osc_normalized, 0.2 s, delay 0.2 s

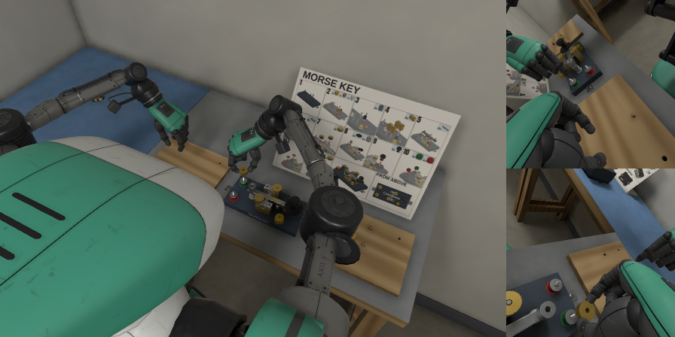R 520 85 83, 0 0 -100, -52 85 0, 10, tips 15 29 124, 15 65 125, 7 45 63, -10 43 56, -22 42 51. L 502 301 93, 0 0 -100, 6 100 0, 15, tips 15 -25 124, 15 -68 126, 6 -43 74, -10 -40 66, -21 -39 59. Base. Camera -45 -220 849, 58 28 -77, 44 -90 1

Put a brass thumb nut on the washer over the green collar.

[-0.004, -0.001, -0.020, 0.000, 0.000, 0.000, 1.00, 0.000, 0.000, 0.000, 0.000, 0.000, 0.000, 0.000, 0.000, 0.000, 0.000, 0.000, 0.000, 0.000, 0.000, 0.000, 0.000, 0.000, 0.000, 0.000, 0.000, 0.000, 0.68, 0.000, 0.000, 0.000, 0.000, 0.000, 0.000, 0.000, 0.000, 0.000, 0.000, 0.000, 0.000, 0.000, 0.000, 0.000, 0.000, 0.000, 0.000]
